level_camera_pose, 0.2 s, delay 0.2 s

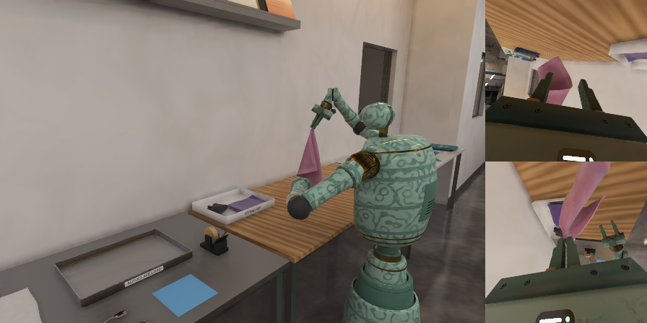R 411 197 1786, -49 87 4, 65 39 -65, 5. L 323 516 1582, 23 39 89, -97 0 25, 50. Base. Camera 706, 0 22 98, 100 1 0
R603549697451587504565539435005 L581629646523539589403500525050 B500500500

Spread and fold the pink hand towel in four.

R604550697452587506549532419007 L582625648520538590402500522047
